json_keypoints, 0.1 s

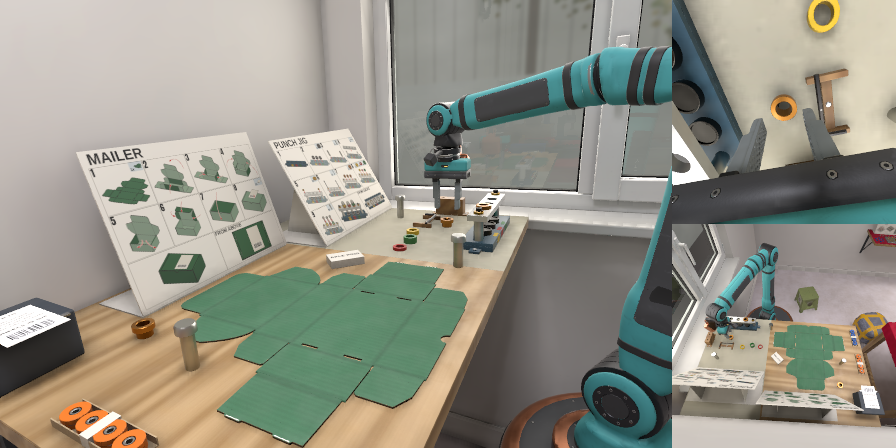R 477 -217 63, 0 -1 -100, 100 -5 0, 43. Camera 228 881 331, 46 -85 -27, -89 -46 -7
{"arm": {"points": [477.1, -216.8, 183.4, 445.5, -215.9, 63.4, 508.3, -219.0, 63.3]}}

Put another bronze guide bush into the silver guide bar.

{"arm": {"points": [477.1, -217.4, 164.3, 445.4, -215.6, 44.4, 508.2, -218.1, 44.2]}}
